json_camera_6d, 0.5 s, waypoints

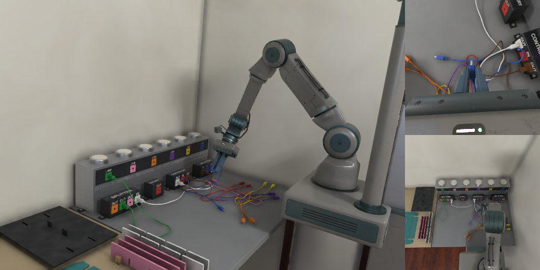R 56 142 1424, -44 88 -15, -68 -22 70, 12. Camera 573, 8 -97 -22
{"arm": {"position": [0.056, 0.142, 1.424], "rotation": [-0.590, -0.413, -0.694, -0.675, -0.219, 0.705], "gripper": 0.012}}

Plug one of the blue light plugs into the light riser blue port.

{"arm": {"position": [0.074, 0.111, 1.532], "rotation": [-0.813, -0.539, -0.222, -0.113, -0.229, 0.967], "gripper": 0.000}}
